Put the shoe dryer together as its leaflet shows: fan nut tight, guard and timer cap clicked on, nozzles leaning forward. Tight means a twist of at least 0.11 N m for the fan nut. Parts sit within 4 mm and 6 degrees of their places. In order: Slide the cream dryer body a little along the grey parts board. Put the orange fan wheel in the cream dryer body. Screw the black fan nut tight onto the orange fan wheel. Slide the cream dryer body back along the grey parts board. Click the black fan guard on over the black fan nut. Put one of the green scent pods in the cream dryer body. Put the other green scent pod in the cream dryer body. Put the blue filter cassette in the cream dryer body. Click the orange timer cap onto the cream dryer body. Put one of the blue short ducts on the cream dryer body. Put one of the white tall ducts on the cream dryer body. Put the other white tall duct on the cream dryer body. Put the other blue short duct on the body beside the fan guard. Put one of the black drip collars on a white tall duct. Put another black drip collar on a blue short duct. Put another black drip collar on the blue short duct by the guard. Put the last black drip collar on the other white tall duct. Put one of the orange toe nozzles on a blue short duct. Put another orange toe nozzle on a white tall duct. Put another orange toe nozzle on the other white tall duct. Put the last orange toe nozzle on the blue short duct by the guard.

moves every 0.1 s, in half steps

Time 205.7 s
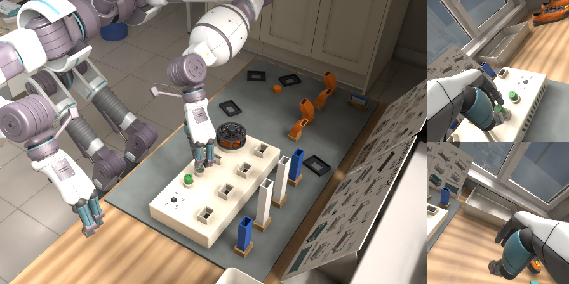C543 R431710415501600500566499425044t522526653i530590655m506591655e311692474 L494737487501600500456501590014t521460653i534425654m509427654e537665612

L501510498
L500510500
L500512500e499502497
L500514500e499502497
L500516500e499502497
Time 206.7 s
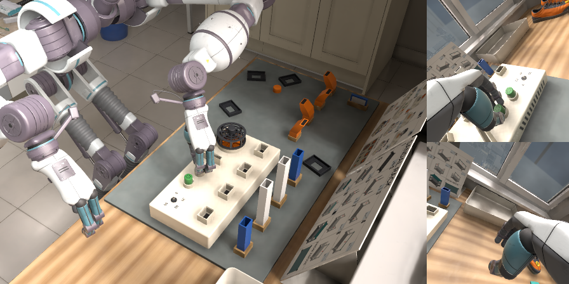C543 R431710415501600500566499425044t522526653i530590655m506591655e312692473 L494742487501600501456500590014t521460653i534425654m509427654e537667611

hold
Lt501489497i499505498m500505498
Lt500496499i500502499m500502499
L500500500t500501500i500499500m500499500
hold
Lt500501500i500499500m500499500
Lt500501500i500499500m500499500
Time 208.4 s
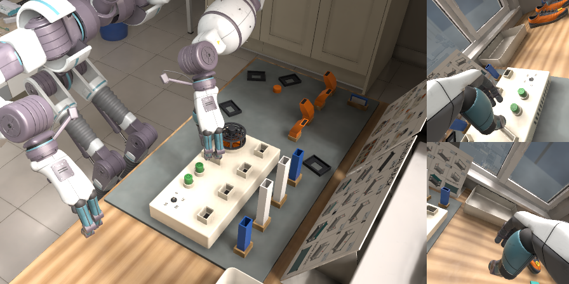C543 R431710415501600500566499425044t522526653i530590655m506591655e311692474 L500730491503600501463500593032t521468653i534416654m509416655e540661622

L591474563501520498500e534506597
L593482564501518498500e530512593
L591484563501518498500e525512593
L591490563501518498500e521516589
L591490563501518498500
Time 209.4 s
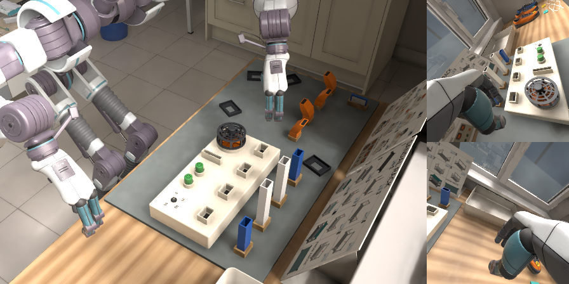C543 R431710415501600500567499425044t522526653i530590655m506591655e311691474 L550722526508600499497501600032t521468653i534416654m509416655e550670667

L593502564501518498500e503532557
L593504564501516498500e501532552
L591502563502516496500e499526547
L590504565502516496500e499526538
L590506565502518496500e498526535
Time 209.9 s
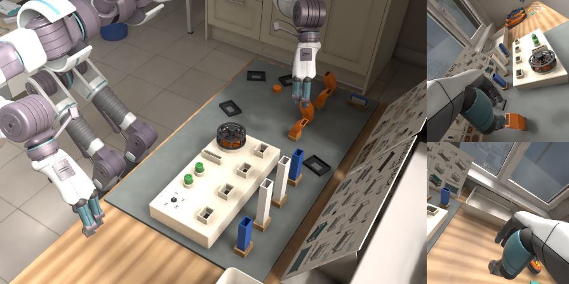C543 R431710415501600500567499425044t522526653i530590655m506591655e311692474 L574723543511599498512501599032t521468653i534416654m509416655e551678680

L593510564499518497500e498526530
L591512563499516497500e499520520
Re500500500 L591512563502516496500e499520515
L590514565502518496500e500522509
L590522565502518496500e502522501
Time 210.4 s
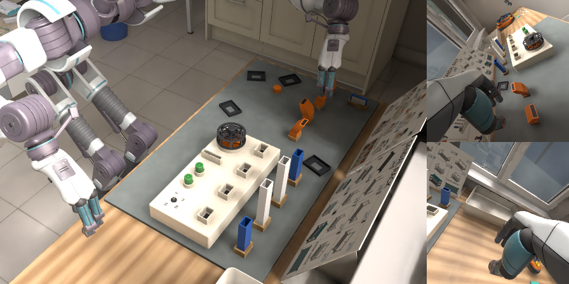C543 R431711415500600500566500425044t522526653i530590655m506591655e311692473 L597726561512599496528500596032t521468653i534416654m509416655e550685685

L592516562500516496500e503516495
L589522563500516496500e504516487
L589532564501518498500e504520478
L589534560499518497500e504520470
L583542557500518496500e504520464
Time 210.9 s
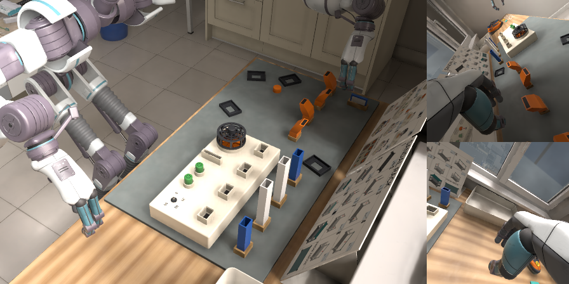C543 R431710415501600500566499425044t522526653i530590655m506591655e311692474 L621732577514599492543501590032t521468653i534416654m509416655e551690681

L571552551500518496500e508520457
L556558539502516496500
L538554523502512496500
L519544512502508496500
L506528505
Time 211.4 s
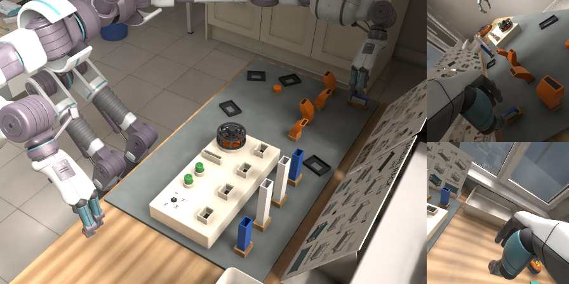C543 R431710415500600500566499425044t522526653i530590655m506591655e311692473 L634746586515598490554501584032t521468653i534416654m509416655e552696672

L502508501501502498500
hold
hold
L501516498t500497500i499501500m500502500
L503532499499500502500t500494500i499504500m500505500
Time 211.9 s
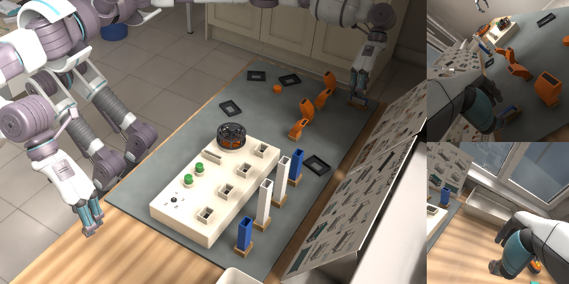C543 R431710415501600500566499425044t522526653i530590655m506591655e311692473 L634747586515598490555500583032t521468653i534416654m509416655e552697671

L502540501m500505500
L502532501i500504500m500505500
L500518500i500501500m500501500
Lt501494498i500503499m500503498
Lt500499500i500502500m500501500
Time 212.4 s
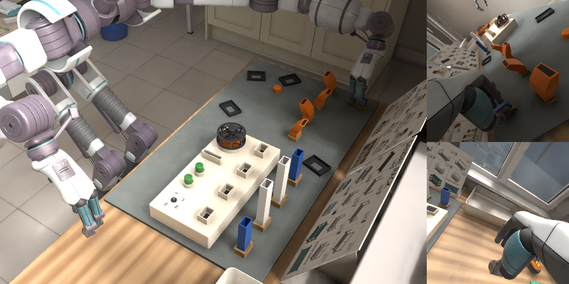C543 R431710415501600500566499425044t522526653i530590655m506591655e311692473 L634755586514598489555501583019t521461653i533421654m509422654e552700671

Lt500496499i500502500m500503499
Lt500503501i500499501m500499501
Lt500499500i500502500m500503500
Lt500498501i500504500m500504501
Li500505500
Lt500496500i500504500m500505500
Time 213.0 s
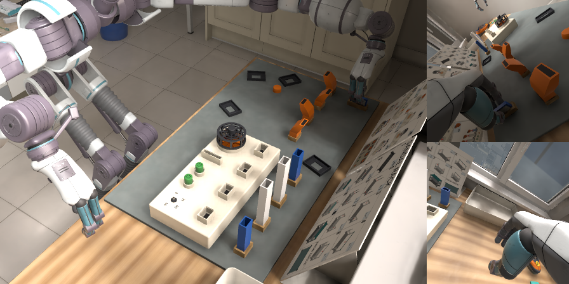C543 R431710415501600500566499425044t522526653i530590655m506591655e311692473 L634754586514598489555501583012t522458653i533426655m509427655e552700671

Lt500495500i500505500m500505500
Lt500495500i500505500m500505500
Lt500498500i500505500m500501500
Lt500496498i500502499m500503498
Lt501487495i499505497m499507496
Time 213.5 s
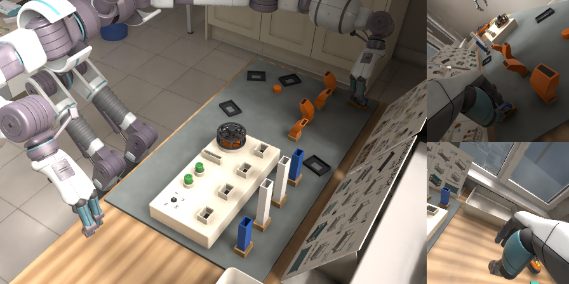C543 R431710415501600500566499425044t522526653i530590655m506591655e311692473 L634754586514598489555501583005t522456654i534430655m509430655e552700671

Lt502478492i498508496m499510495
Lt502477491i498510496m499511495
L500498500
L500488500
L500476500t502479492e504482497
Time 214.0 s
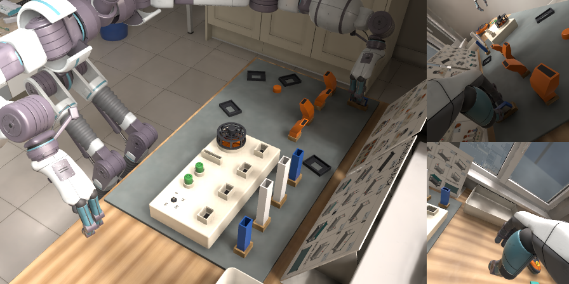C543 R431710415501600500566499425044t522526653i530590655m506591655e311692473 L634754586514598489555501583002t522453652i534430654m509431654e552700671

L500464500e504476497
L498456499e502474501
L490442493
L478430487
L458422472
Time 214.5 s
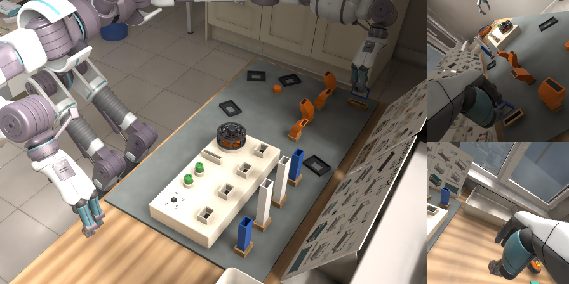C543 R431710415500600500566499425044t522526653i530590655m506591655e311692474 L632741585515598489555501583002t522453652i534430654m509431654e552693672

L439426461
L428434453e496470530
L420446449e495476529
L415456446e499480520
L411466445e499486515
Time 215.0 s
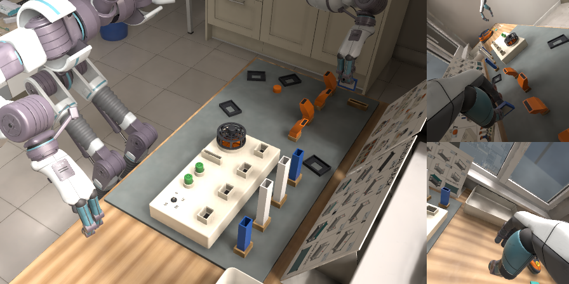C543 R431710415501600500566499425044t522526653i530590655m506591655e311692474 L614725573515598490555500584002t522453652i534430654m509431654e551687680

L411472442e497486510
L409474441e498484504
L409478441
L408486443
L408486438e501492489
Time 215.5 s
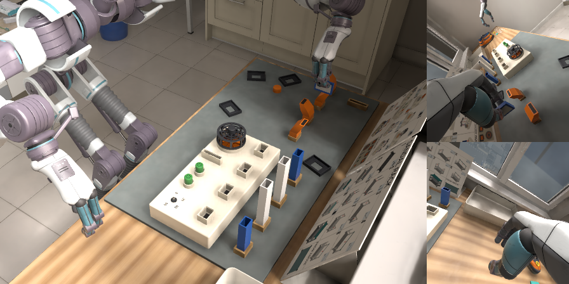C543 R431710415501600500566499425044t522526653i530590655m506591655e311691474 L590718558515598490555500584002t522453652i534430654m509431654e551683680

L408488438e501486485
L407490440e501484480
L407490440e501486476
L406494442e502488470
L407498440e502490465
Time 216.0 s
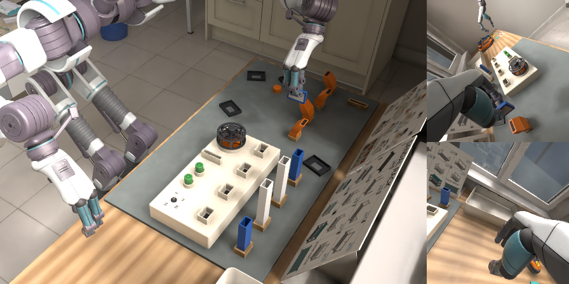C543 R431710415501600500566499425044t522526653i530590655m506591655e311691474 L566716542515598490555500584002t522453652i534430654m509431654e551679674

L407502440e501486462
L407502440
L406502442
L409504441e499490448
L409506441e496480445
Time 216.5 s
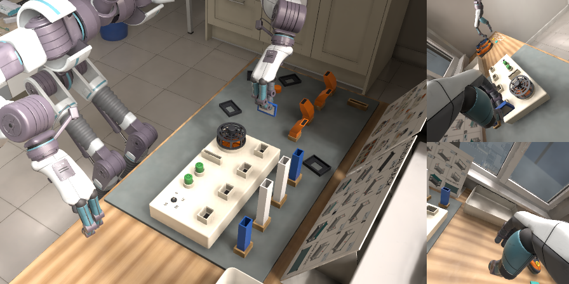C543 R431710415500600500566499425044t522526653i530590655m506591655e311691474 L544716528515598490555500584002t522453652i534430654m509431654e551676663

L407510440
L407512440500500500500
L409514441e492486436
L410520444e490486435
L410524444e487490431
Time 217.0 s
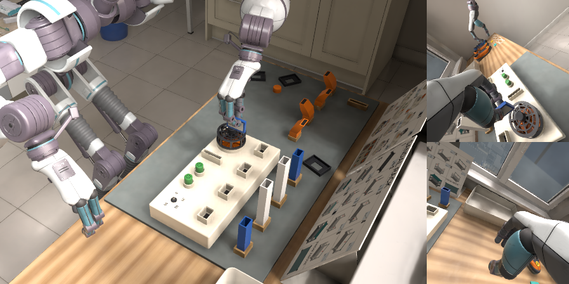C543 R431710415500600500566499425044t522526653i530590655m506591655e311692473 L518720511515598490555500584002t522453652i534430654m509431654e549672646

L418532450e488498434
L433536455e487502445
L456542471t503479492m499512494e494514463
L476538486e498518481
L493526496e501514494
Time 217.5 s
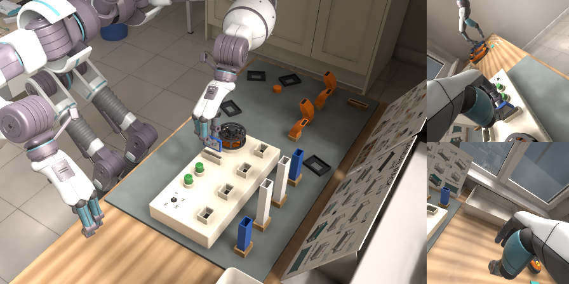C543 R431710415500600500566500425044t522526653i530590655m506591655e311692473 L503730501515598491555499584002t522453652i534430654m510431654e547673633

Le500500500
hold
hold
hold
hold
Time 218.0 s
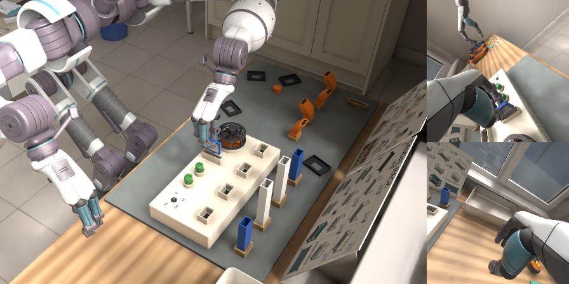C543 R431710415501600500566499425044t522526653i530590655m506591655e311692473 L502731501515598490555500584002t522453652i534430654m510431654e547673633

L500502500499504502500
L500504500497506501500
L503506499496506500500
L503506499496506500500
hold
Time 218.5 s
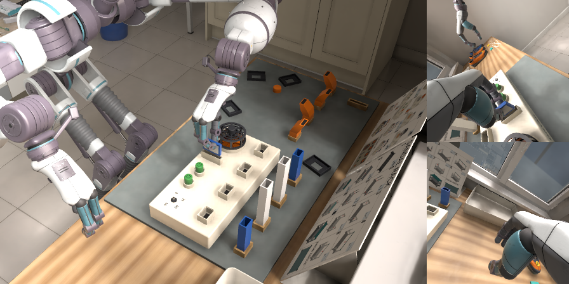C543 R431710415501600500566499425044t522526653i530590655m506591655e311692473 L503732500514598487559503581002t522453652i534430654m510431654e548676634

L500502500
L498504499
L500510500
L500512500
L500512500
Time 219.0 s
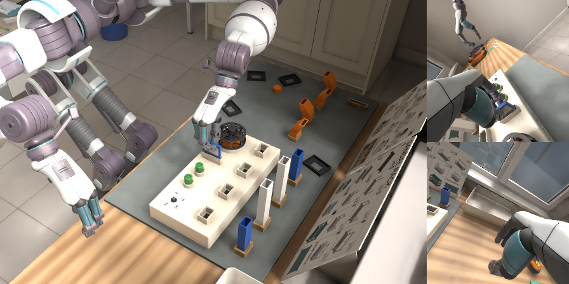C543 R431710415501600500566499425044t522526653i530590655m506591655e311692473 L503733500514598487559503581002t522453652i534430654m510431654e548677634

L500516500
L500522500
L499526502
L500532500
L500534500e501512498
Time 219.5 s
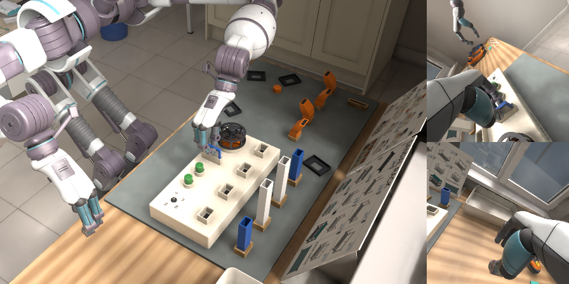C543 R431710415501600500566499425044t522526653i530590655m506591655e311692473 L503738500514598486559503581002t522453652i534430654m510431654e548680634

L500534500e501510498
L500528500e501510498
L500524500e501512498
L500520500e500504500
Le499502497
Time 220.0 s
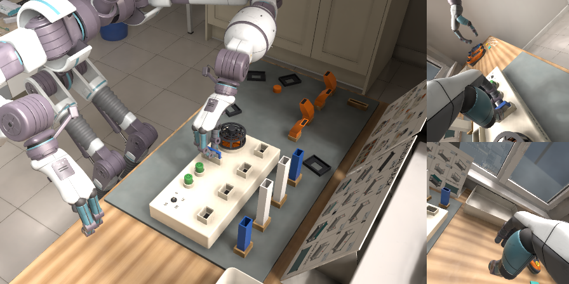C543 R431710415501600500567499425044t522526653i530590655m506591655e311692474 L503740500514598486559503581002t522453652i534430654m510431654e548681634

L500512500
L500506500
L500500500
L500498500
L500498500
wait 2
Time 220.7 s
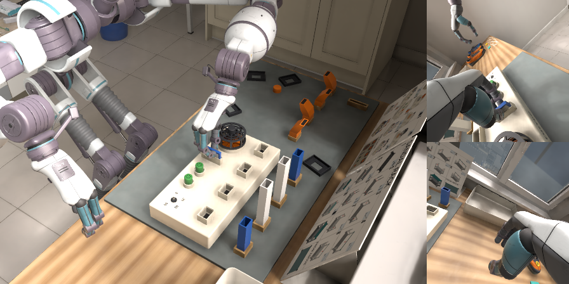C543 R431710415501600500566499425044t522526653i530590655m506591655e311692474 L503740500514598487559503581002t522453652i534430654m510431654e548680634

hold
hold
L499496502
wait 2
Lt501484494i498508497m498508496
L500494500t500494498i499503499m499503499
Lt500501500i500499500m501500500
Lm501499500
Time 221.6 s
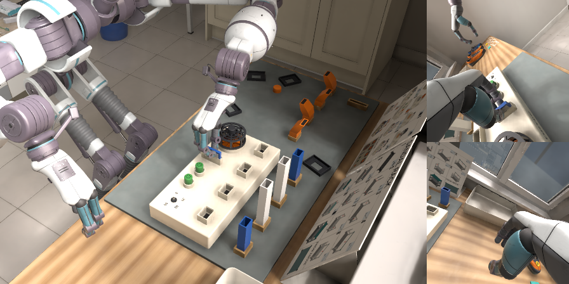C543 R431710415501600500566499425044t522526653i530590655m506591655e311692474 L503739500514598487559503581005t522455653i534429654m510430655e548680634

Li500499500
Lt500500499i500499500m500499500
Lt500502500i500497500m500497500
L500498500t500507500i500493500m500491499
L500488500t500512500i500490500m499489499
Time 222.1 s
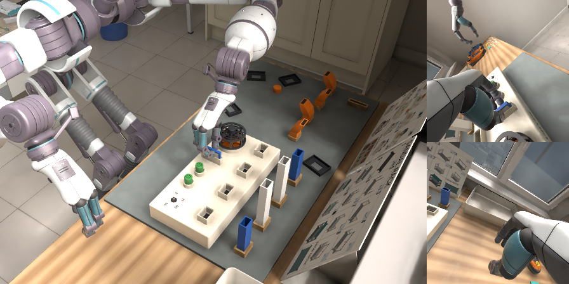C543 R431710415501600500566499425044t522526653i530590655m506591655e311691474 L503738500514598487559503581015t522459653i534424654m510424654e548680634

L499474502t499513500i500489500m499488500
L503458508502494501500t499511500i500489500m499490500
L509446518502488501500i500493500e498460517
L522444540501478503500m500497500e505454549
L537450565503470504500e507456575
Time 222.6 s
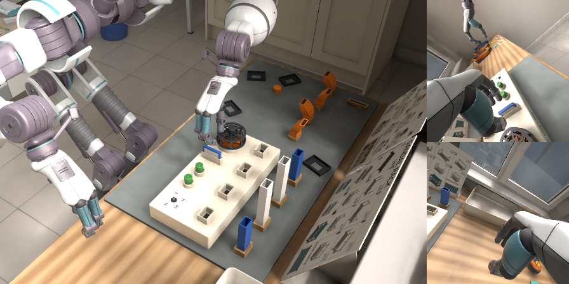C543 R431710415501600500566499425044t522526653i530590655m506591655e311691474 L506727506514598489549503587040t521472653i534411654m509412654e548672639

L549462585503466504500e508462596
L553470591503466504500e505468601
L555480592502468505500e502476604
L553484591503470504500
L554488594504470504500
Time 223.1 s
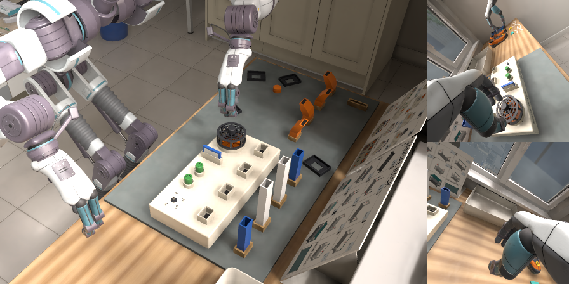C543 R431710415501600500567499425044t522526653i530590655m506591655e311691474 L519720530513599494522503598040t521472653i534411654m509412654e549665666

L554490594503470504500e492496601
L556496595503470504500e488500604
L554498594502470505500e485506602
L554502594502470505500e481510600
L556504595503470504500e479514597
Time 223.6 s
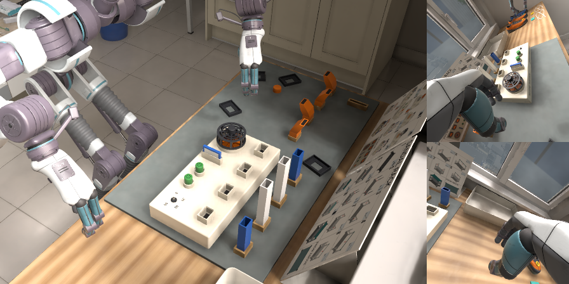C543 R431710415501600500567499425044t522526653i530590655m506591655e311692474 L533719555510600498495502600040t521472653i534411654m509412654e546667693

L554510594503470504500e475516595
L554514594503470504500e472522596
L554518594500470504500e468526591
L555522592500472504500e465528588
L553528591501470503500e464530581
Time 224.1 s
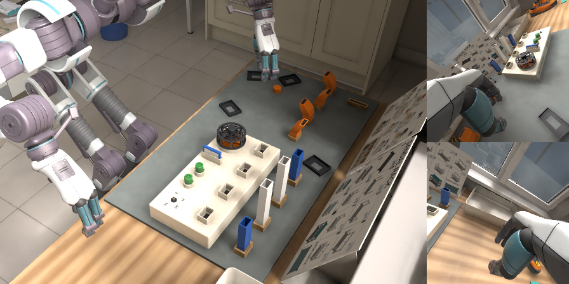C543 R431710415501600500567499425044t522526653i530590655m506591655e311692474 L546723577506600500471502596040t521472653i534411654m509412654e538673717

L551534590501470503500e462534575
L550540588500470504500e460534576
L549550585500472504500e460532567
L546560579501472503500
L539570569501472503500
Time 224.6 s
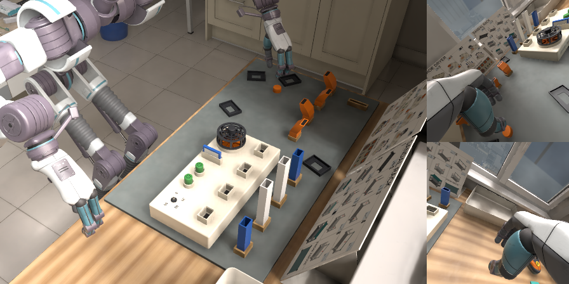C543 R431710415501600500567499425044t522526653i530590655m506591655e311691474 L560737602502600500444501583040t521472653i534411654m509412654e528682736

L530576553499476502500
L521576538499482502500
L512566521500488500500
L504552509500492500500
L500528500
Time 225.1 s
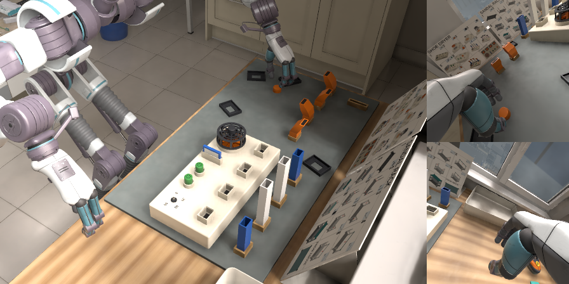C543 R431710415501600500566499425044t522526653i530590655m506591655e311691474 L564753609500600500434500575040t521472653i534411654m509412654e524688742

L500510500500498500500
hold
hold
L500516500
L500532500
L500538500
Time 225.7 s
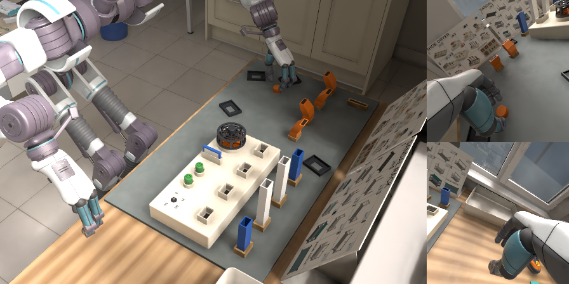C543 R431710415501600500566499425044t522526653i530590655m506591655e311691474 L564757609500600500434500575040t521472653i534411654m509412654e524689742

L502530501
hold
L500504500
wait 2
Lt500499500i500501500m500501500
Lt500496500i500504500m500504500
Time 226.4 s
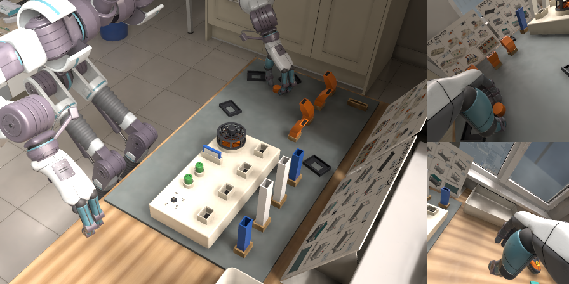C543 R431710415501600500566499425044t522526653i530590655m506591655e311691474 L564761609500600500434500575040t521472653i534411654m509412654e524690741

Lm500504500
Li500504500m500504500
Lt500497500i500504500m500504500
Li500504500m500504500
Li500504500m500504500
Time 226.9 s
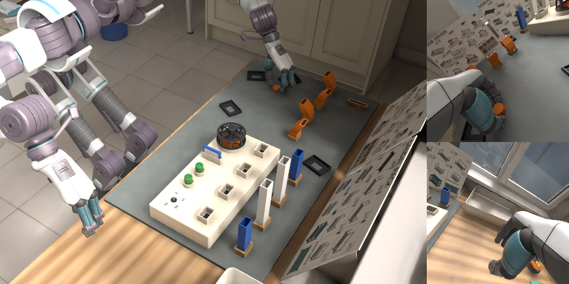C543 R431710415501600500566499425044t522526653i530590655m506591655e311691474 L564761609500600500434500575030t521468653i534417654m509418654e524690741

Lt500497500i500504500m500504500
Li500504500m500504500
Lt500502500i500505500m500505500
Lt501489498i499505499m499505498
Lt502476493i498510496m499509495
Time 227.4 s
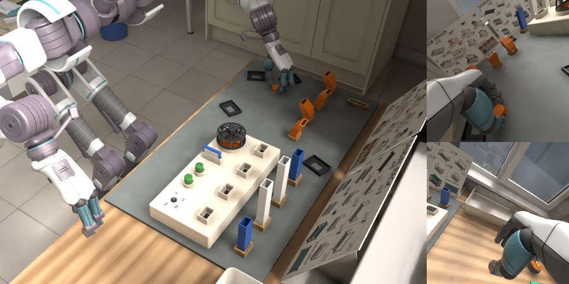C543 R431710415501600500566499425044t522526653i530590655m506591655e311691474 L564761609500600500434500575024t521468653i534423655m509423654e524690741

L500498500t504464488i498513495m499513494
L500484500t504467488i498514495m499513494e501490498
L499468497t504467488i498517494m499515494e500484500
L493446487
L486434475
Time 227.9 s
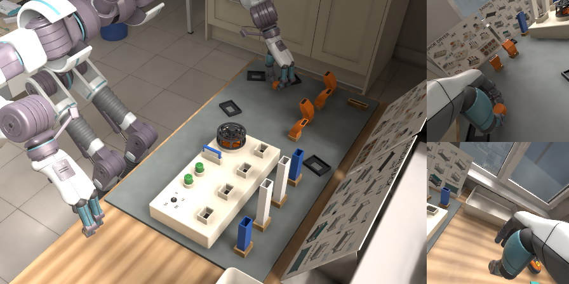C543 R431710415501600500566499425044t522526653i530590655m506591655e311692474 L563755608500600500434500575020t522464652i534422654m508423654e524688741

L473428455
L464430437
L455436424e543460432
L451446415e546456425
L446456411e547458414
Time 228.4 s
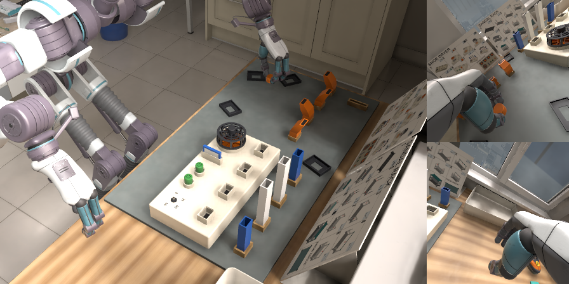C543 R431710415500600500566499425044t522526653i530590655m506591655e311692473 L554738592500600500434500575020t522464652i534422654m508423654e533680728

L445462408e546462407
L445470408e543462401
L446472406e538462396
L444478407e533462394
L442482406
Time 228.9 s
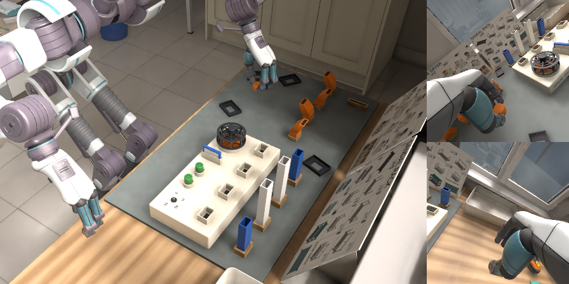C543 R431710415500600500566499425044t522526653i530590655m506591655e311692474 L541730570500600500434500575020t522464652i535422654m508423654e544670702

L443482404
L444484403e518468384
L443490404e512470383
L443490404e505474382
L443494404e501482382
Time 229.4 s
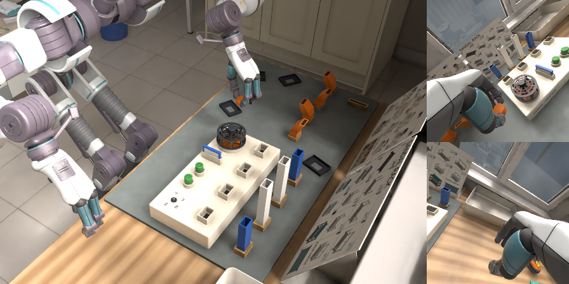C543 R431710415500600500566499425044t522526653i530590655m506591655e311692474 L526726545500600500434500575020t522464652i534422654m508423654e548662671

L443494404e493480380
L443498404e490486386
L443498404e484490385
L443500404e478492386
L443502404e473494388
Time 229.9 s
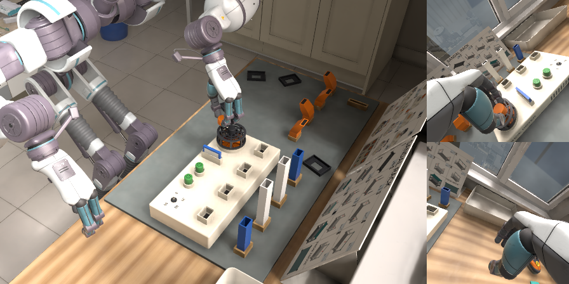C543 R431710415500600500566499425044t522526653i530590655m506591655e311692473 L509725518500600500434500575020t522464652i534422654m508423654e545658640

L444504403t503468489e470498391
L443506404e464500393
L443508404e459502394
L443510404e455508397
L443512404e453508403
